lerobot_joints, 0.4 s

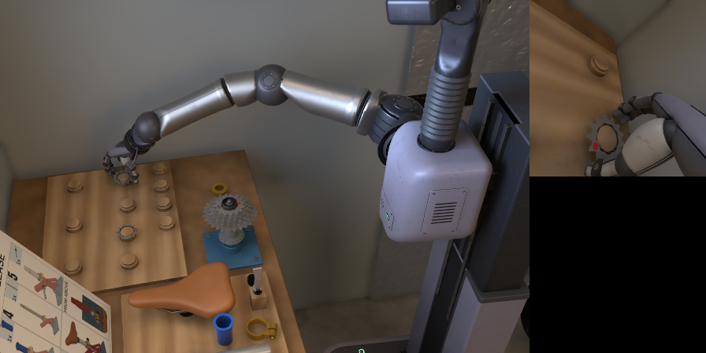R joints 103 31 39 47 -84 -41 58, 686 -344 35, 2 -2 -100, 83 -56 2, 61, tips 13 2 105, 20 76 105, 5 76 105, -8 34 56. Torso joints 699. Base. Camera 466 861 1044, -8 -75 -65, -99 12 -1
{"j1.pos": 102.6, "j2.pos": 31.2, "j3.pos": 38.8, "j4.pos": 47.5, "j5.pos": -84.4, "j6.pos": -41.0, "j7.pos": 58.5, "grip.pos": 76, "thumb_x.pos": 12.5, "thumb_y.pos": 2.4, "thumb_z.pos": 104.9, "index_x.pos": 19.8, "index_y.pos": 76.2, "index_z.pos": 105.4, "middle_x.pos": 4.9, "middle_y.pos": 76.2, "middle_z.pos": 105.4, "ring_x.pos": -8.1, "ring_y.pos": 33.8, "ring_z.pos": 55.7, "t1.pos": 699.5, "forward.pos": 0.0, "left.pos": 0.0, "turn_left.pos": 0.0}

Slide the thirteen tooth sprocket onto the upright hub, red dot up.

{"j1.pos": 102.5, "j2.pos": 31.1, "j3.pos": 38.5, "j4.pos": 47.8, "j5.pos": -84.8, "j6.pos": -40.6, "j7.pos": 59.1, "grip.pos": 67, "thumb_x.pos": 12.5, "thumb_y.pos": 5.4, "thumb_z.pos": 104.9, "index_x.pos": 19.8, "index_y.pos": 71.2, "index_z.pos": 105.4, "middle_x.pos": 4.9, "middle_y.pos": 71.2, "middle_z.pos": 105.4, "ring_x.pos": -8.1, "ring_y.pos": 33.8, "ring_z.pos": 55.8, "t1.pos": 699.5, "forward.pos": 0.0, "left.pos": 0.0, "turn_left.pos": 0.0}
